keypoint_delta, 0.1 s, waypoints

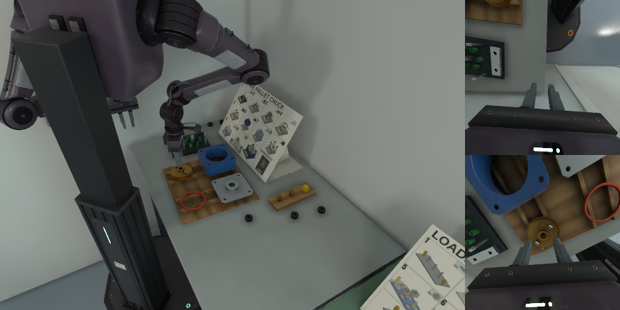R -224 742 942, 0 100 0, 0 0 -100, 44. L -448 668 1084, 0 100 0, -91 0 -41, 23. Base. Camera 1590, -1 61 79, 100 2 0

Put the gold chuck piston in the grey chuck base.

R500508498502500500498500500 L500500500 B500500500
